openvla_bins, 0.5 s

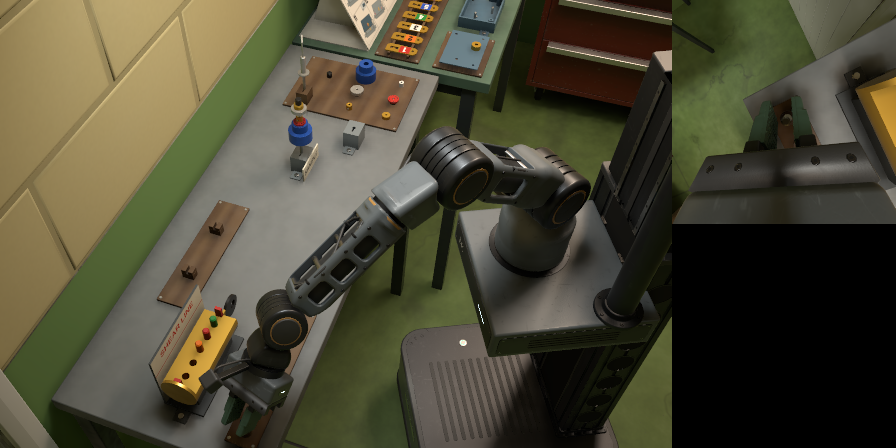R -151 309 1142, -37 88 29, -79 -46 41, 21. Base. Camera 1128, -1 -64 -76

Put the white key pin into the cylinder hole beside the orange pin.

128 130 131 130 128 128 0 128 128 128
